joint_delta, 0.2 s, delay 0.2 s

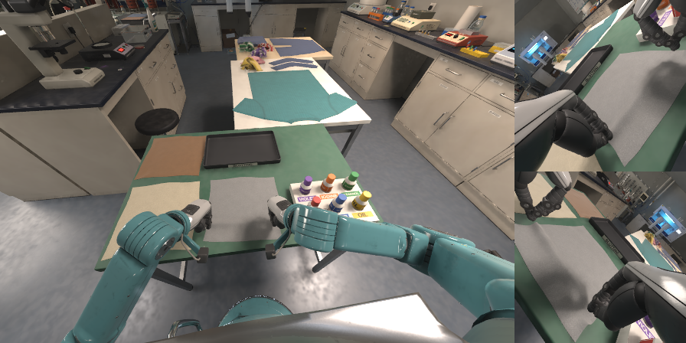R joints 35 35 -65 138 7 -96 62, 360 -96 842, 1 0 -100, 98 19 1, 0, tips 11 45 120, 21 42 123, 4 54 123. L joints 11 19 -32 137 5 -92 22, 378 109 844, 2 0 -100, -95 32 -2, 0, tips 11 -44 122, 21 -43 123, 4 -52 123. Torso joints 283. Base. Head -8 50. Camera 154 -11 1334, 64 -9 -77, -14 -99 0

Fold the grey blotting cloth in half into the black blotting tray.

R504492506492502491504523t503475504i501529504m500524503 L509488497492488491507522t503524502i502471504m499473503 E499500
